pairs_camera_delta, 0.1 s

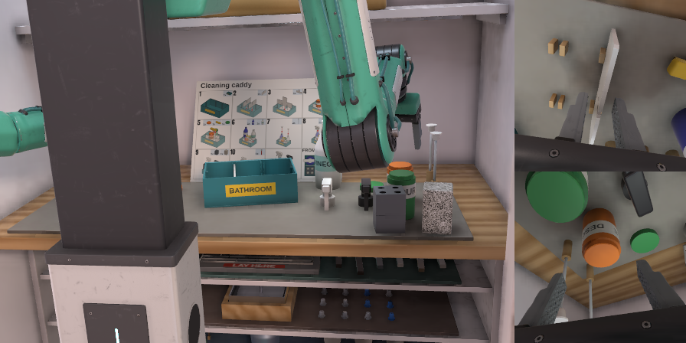R 318 -67 1362, 25 76 61, -88 -8 46, 80. L -280 57 1392, 8 88 47, -99 0 16, 28. Base. Camera 1287, -5 -96 -28

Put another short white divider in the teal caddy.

R: position x=+0 y=+0 z=+0 | L: position x=+0 y=+0 z=+0 rotation rx=+0.0 ry=+0.4 rz=+0.1 grip=-25 | base forward=+0 left=+0 turn_left=+0.0
